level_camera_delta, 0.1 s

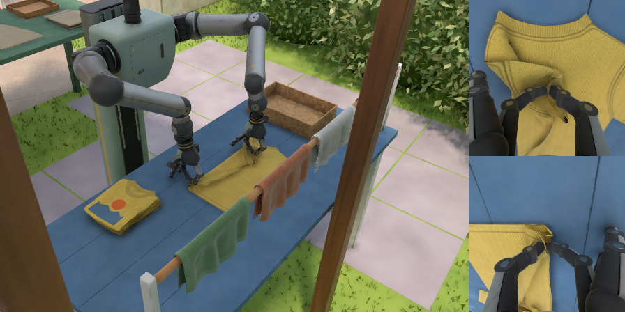R -124 1102 1275, 14 98 -10, -78 17 60, 1, tips 0 -13 142, 23 93 137, 0 6 143, -23 93 137. L 116 1102 1468, 0 100 1, 79 0 -61, 1, tips 0 12 143, 23 -96 135, 0 -7 143, -23 -95 135. Base. Camera 1908, 2 61 79, 100 -3 0

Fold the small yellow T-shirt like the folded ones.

R501500499500500500499t500504499i500493504m500496499r500496503 L500500500500500500499t500496499i500507505m500504499r500507504 B500500500
